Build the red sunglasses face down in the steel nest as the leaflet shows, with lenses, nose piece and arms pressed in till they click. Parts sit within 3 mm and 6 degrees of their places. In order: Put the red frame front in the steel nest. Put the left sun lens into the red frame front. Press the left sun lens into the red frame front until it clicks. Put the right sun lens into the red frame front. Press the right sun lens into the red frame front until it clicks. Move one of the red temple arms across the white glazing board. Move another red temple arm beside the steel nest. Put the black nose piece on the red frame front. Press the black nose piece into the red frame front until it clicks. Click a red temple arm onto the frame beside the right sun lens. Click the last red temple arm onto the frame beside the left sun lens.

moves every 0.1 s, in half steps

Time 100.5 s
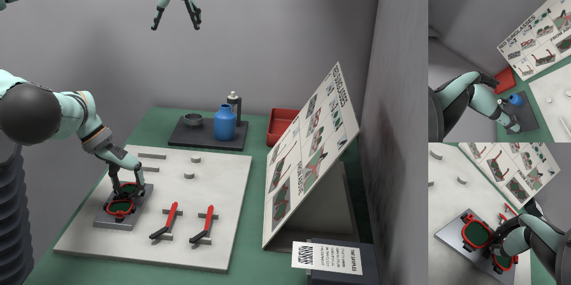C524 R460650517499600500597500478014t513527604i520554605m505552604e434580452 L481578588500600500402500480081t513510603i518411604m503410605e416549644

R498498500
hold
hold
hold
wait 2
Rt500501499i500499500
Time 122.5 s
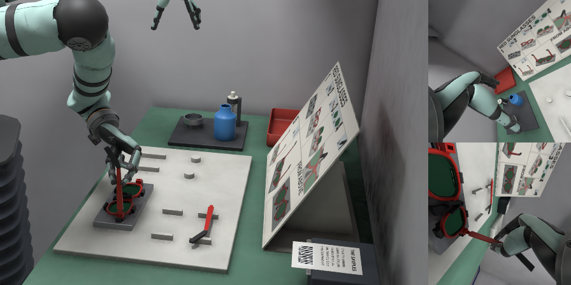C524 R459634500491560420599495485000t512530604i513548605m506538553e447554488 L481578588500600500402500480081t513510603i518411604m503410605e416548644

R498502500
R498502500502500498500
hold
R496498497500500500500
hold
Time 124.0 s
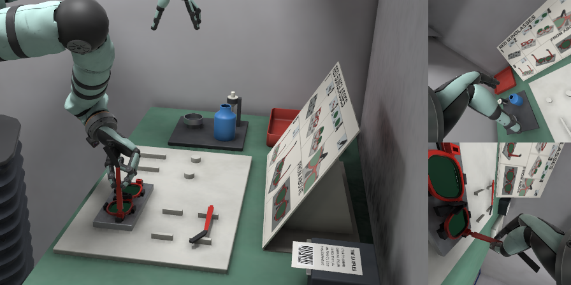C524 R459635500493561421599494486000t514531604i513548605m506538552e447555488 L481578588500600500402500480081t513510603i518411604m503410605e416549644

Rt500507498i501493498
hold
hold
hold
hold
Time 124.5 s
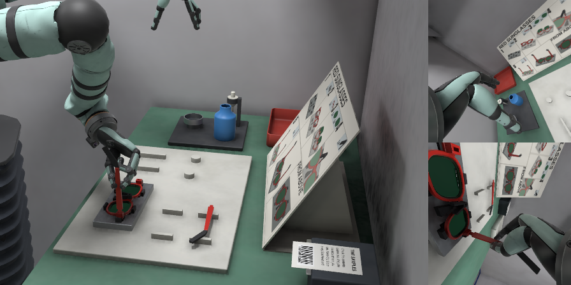C524 R459636500493561421599494486000t513532604i513547605m506538552e447555488 L481578588500600500402500480081t513510603i518411604m503410605e416548644

hold
hold
hold
R498502500
R498504500
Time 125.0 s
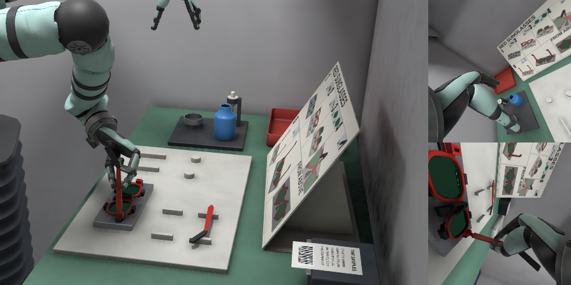C524 R459636500493561421599494486000t512531604i513548605m506538552e447555488 L481578588500600500402500480081t513510603i518411604m503410605e416548644

R498504500
R498504500
Rt503506498
hold
R496502497
hold
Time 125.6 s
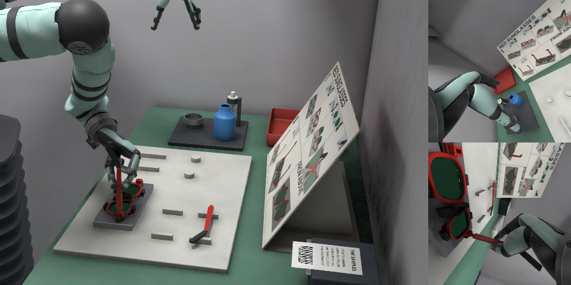C524 R459636500493561421599494486000t511531604i513549605m506538552e447556488 L481578588500600500402500480081t513510603i518411604m503410605e416549644

Rt505506498
hold
hold
hold
R498498500
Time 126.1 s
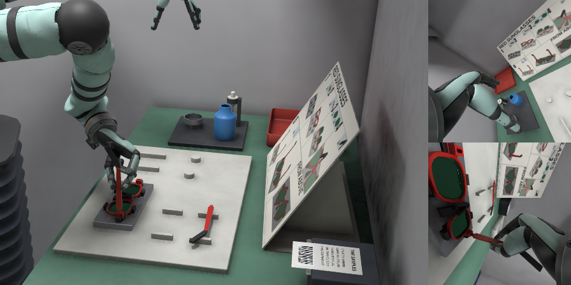C524 R459636500493561421599494486000t512531603i513549605m506538552e447556488 L481578588500600500402500480081t513510603i518411604m503410605e416549644

R498496500500500498500
R496496497503500496500
R496498497503500496500
R496498499501500496500e502506500
Re502508500
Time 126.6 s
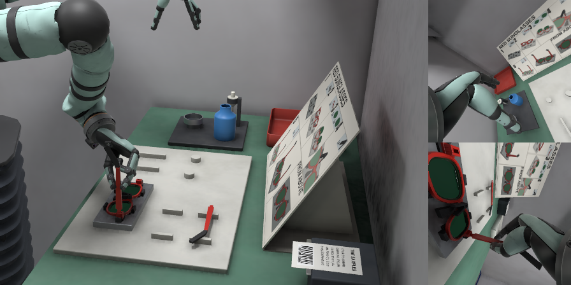C524 R459636500495562422599491486000t513531604i513549605m506538552e447555488 L481578588500600500402500480081t513510603i518411604m503410605e416549644

hold
hold
hold
hold
R498498498502498498500
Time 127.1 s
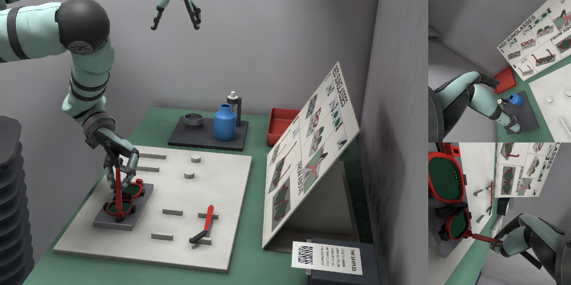C524 R459636500495562422599491486000t513531604i513549605m506538552e447555488 L481578588500600500402500480081t513510603i518411604m503410605e416549644

R498498498504496499500
R496498497505496497500t501506499i501492497
R496498497505494497500
R496500497
R496504499
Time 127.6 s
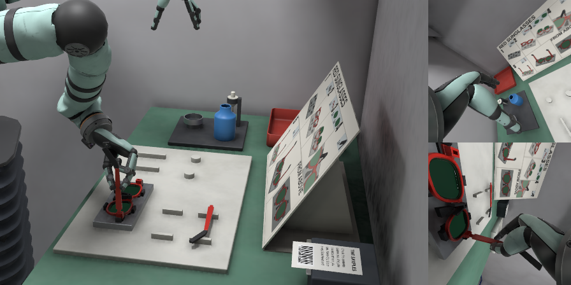C524 R459636500499565424599489490000t512530604i513548605m506538552e447555486 L481578588500600500402500480081t513510603i518411604m503410605e416549644

R498506500
R498506500
Rt504507498
hold
hold
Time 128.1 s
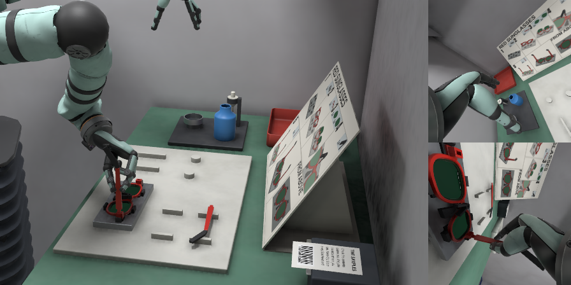C524 R459637500499565424599490490000t513530604i513548605m506538552e447556486 L481578588500600500402500480081t513510603i518411604m503410605e416549644

hold
hold
hold
R498498498502502500500
R501498496504506499500
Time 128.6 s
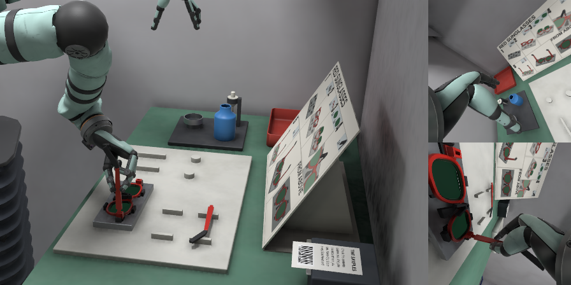C524 R459637500498566425599490489000t513530604i513548605m506538552e447556486 L481578588500600500402500480081t513510603i518411604m503410605e416549644

R501498496504508499500
R500496498506508501500
R498500498504506501500
R498504498
R498504500
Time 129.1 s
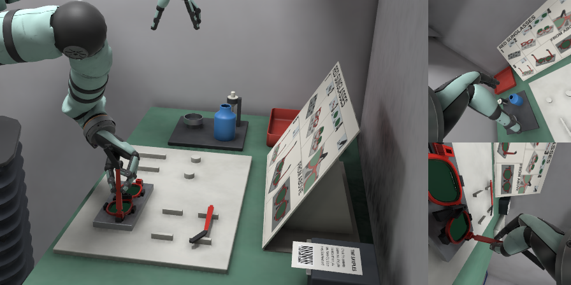C524 R459637500494568427598490483000t513530604i513548605m506538552e447556484 L481578588500600500402500480081t513510603i518411604m503410605e416549644

R498504500502500500500
R498504500
hold
hold
Rt501507498i501493498
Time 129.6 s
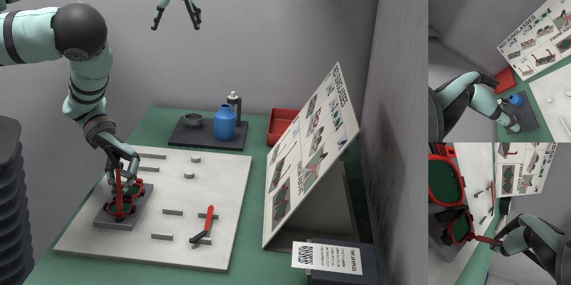C524 R459638500494568427598490483000t513530604i513547605m506538552e447557484 L481578588500600500402500480081t513510603i518411604m503410605e416549644

hold
hold
hold
hold
R498498500500500498500
R498500500
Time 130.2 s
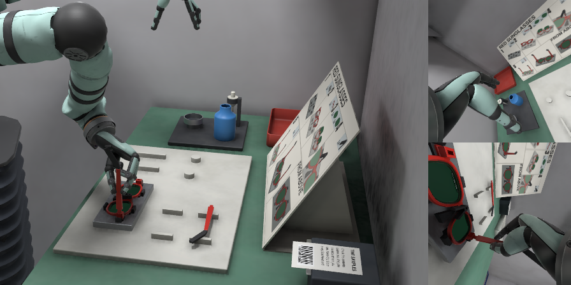C524 R459638500494569427598490483000t513530604i513548605m506538552e447556484 L481578588500600500402500480081t513510603i518411604m503410605e416549644

R498504500
R498504500
R498504500
R498504498
hold
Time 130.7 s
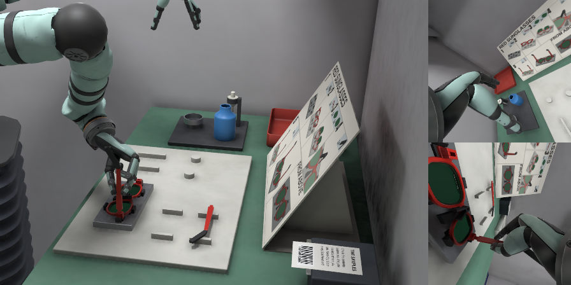C524 R459639500495569427598489483000t511530604i513549605m506538552e447557484 L481578588500600500402500480081t513510603i518411604m503410605e416549644

hold
hold
hold
R498500498t504507498
R498498498
R498496500
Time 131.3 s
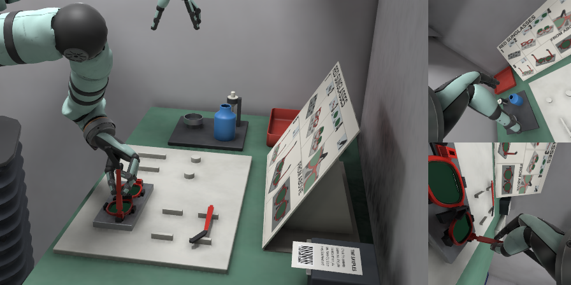C524 R459639500495569427598490483000t512530604i513549605m506538552e447557484 L481578588500600500402500480081t513510603i518411604m503410605e417549644

R498494500
hold
R500496502
hold
hold
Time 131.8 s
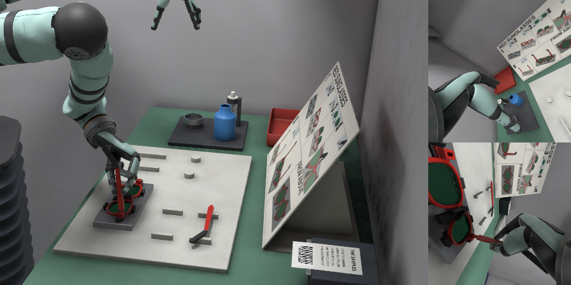C524 R459638500495569427598490483001t514530604i513548605m506538552e447556484 L481578588500600500402500480081t513510603i518411604m503410605e416549644

hold
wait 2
R498496500
R498494500
R496494499502498502500
R496494499501494504500
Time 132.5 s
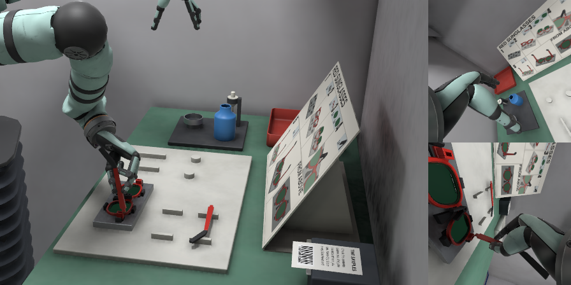C524 R459638500495569428598490484001t514530604i513548605m506538552e447556484 L481578588500600500402500480081t513510603i518411604m503410605e416549644

R496496499501492506500e497510477
R498498502503494507500
R498498502503496507500
R498496500501496504500
hold
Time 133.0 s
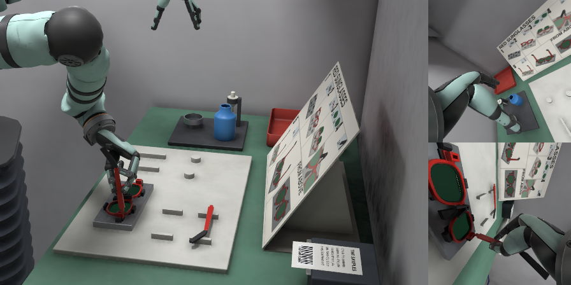C524 R459638500495570429599496489001t514530604i513548605m506538552e446557479 L481578588500600500402500480081t513510603i518411604m503410605e416549644

Rt499507497
hold
hold
hold
R496498501500500502500
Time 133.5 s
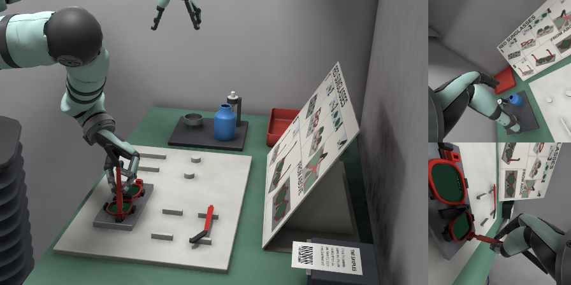C524 R459638500495570429599496489001t513530604i513548605m506538552e446557479 L481578588500600500402500480081t513510603i518411604m503410605e417549644

R496498501499498504500
R498496502497498506500
R498496502497498506500
R498496502497498506500
R498496502497498508500
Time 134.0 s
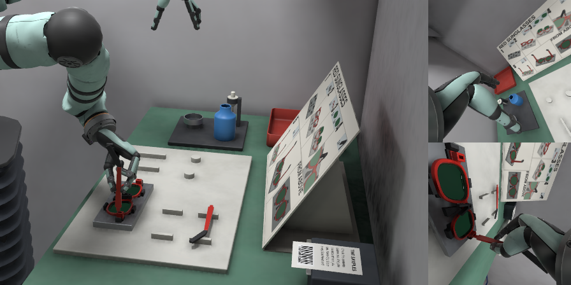C524 R459638500493568427600501491001t513530604i513548605m506538552e446558478 L481578588500600500402500480081t513510603i518411604m503410605e417549644

R498496502497498506500
hold
R498498502500500502500
hold
hold
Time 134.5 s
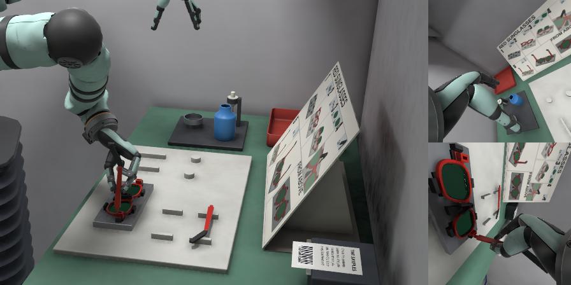C524 R459638501491567426600504492001t513530604i513548605m506538552e446558478 L481578588500600500402500480081t513510603i518411604m503410605e417549644

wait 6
R498496500498500498500
R498496500499500496500
R498496500501500494500
R498496502501498494500
R498498500501498492500
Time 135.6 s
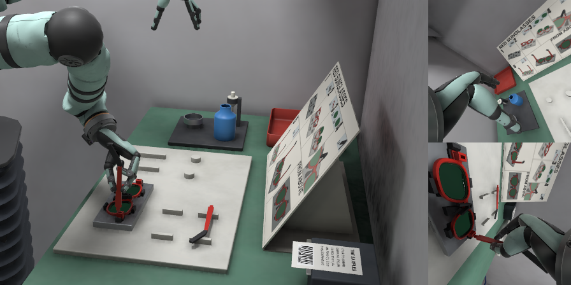C524 R459637500494567426600501492001t513530604i513548605m506538552e446557479 L481578588500600500402500480081t513510603i518411604m503410605e417549644

R498498500499500492500
R498498500499500494500
R498496500501500494500
R498498500
hold
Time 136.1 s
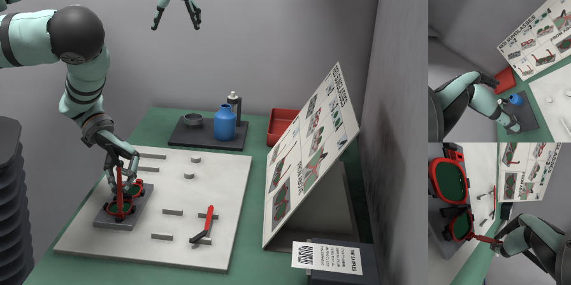C524 R459638500498568427600495492001t513530604i513548605m506538552e446557481 L481578588500600500402500480081t513510603i518411604m503410605e417549644

hold
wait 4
Rt501506499i502491497
hold
hold
R496498501
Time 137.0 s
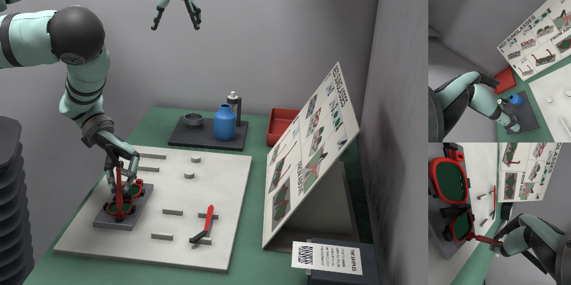C524 R459638500498568426600495492001t513529605i514547605m506538552e446557481 L481578588500600500402500480081t513510603i518411604m503410605e417549644

Rt501508497i500493497
R498500500
R498500500
R498500500
R498500502
